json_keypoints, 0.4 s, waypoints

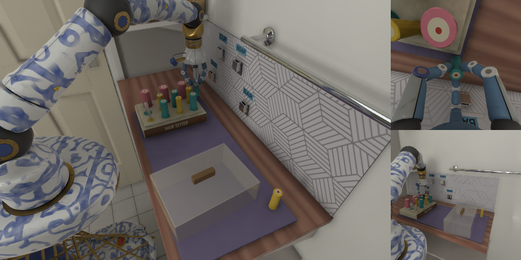R 492 430 84, 0 0 -100, 0 100 0, 21, tips 0 -17 146, 16 9 146, -17 10 146. Base. Camera 430 -358 523, 5 75 -66, 99 -10 -3
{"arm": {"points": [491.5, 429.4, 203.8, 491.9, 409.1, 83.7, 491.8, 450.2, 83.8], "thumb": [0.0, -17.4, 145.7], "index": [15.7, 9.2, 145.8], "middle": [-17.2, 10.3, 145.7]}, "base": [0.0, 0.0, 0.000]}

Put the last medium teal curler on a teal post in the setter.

{"arm": {"points": [479.4, 422.4, 288.5, 481.1, 408.9, 168.6, 479.2, 434.7, 168.5], "thumb": [0.0, -6.6, 140.9], "index": [1.0, 0.3, 138.2], "middle": [-2.4, 1.4, 138.0]}, "base": [0.0, 0.1, 0.000]}
